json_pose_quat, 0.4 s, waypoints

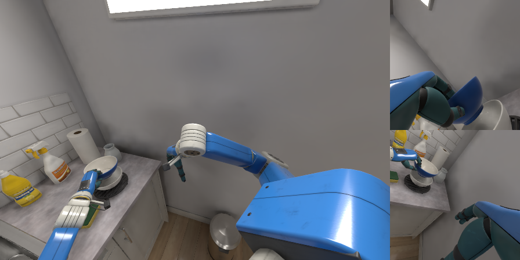R 473 -187 284, 0 0 -100, 100 0 0, 96, tips 15 -12 123, 21 106 124, 4 106 125. L 731 107 156, 70 -17 -69, -67 15 -72, 0, tips 16 -39 123, 20 -54 124, 6 -54 124. Base. Head -33 31. Camera 130 -50 686, 71 -47 -52, -55 -84 0
{"right": {"position": [0.473, -0.187, 0.284], "rotation": [0.001, -0.707, -0.707, 0.001], "gripper": 0.096, "thumb": [0.015, -0.012, 0.123], "index": [0.021, 0.106, 0.124], "middle": [0.004, 0.106, 0.125]}, "left": {"position": [0.731, 0.107, 0.156], "rotation": [0.244, -0.572, 0.720, -0.309], "gripper": 0.000, "thumb": [0.016, -0.039, 0.123], "index": [0.020, -0.054, 0.124], "middle": [0.006, -0.054, 0.124]}, "base": [0.000, 0.000, 0.000], "head": [-0.580, 0.549]}

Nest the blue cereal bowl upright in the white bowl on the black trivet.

{"right": {"position": [0.473, -0.186, 0.284]}, "left": {"position": [0.727, 0.108, 0.116], "rotation": [0.215, -0.584, 0.733, -0.274], "thumb": [0.022, -0.073, 0.104], "index": [0.019, -0.032, 0.112], "middle": [0.005, -0.042, 0.117]}}
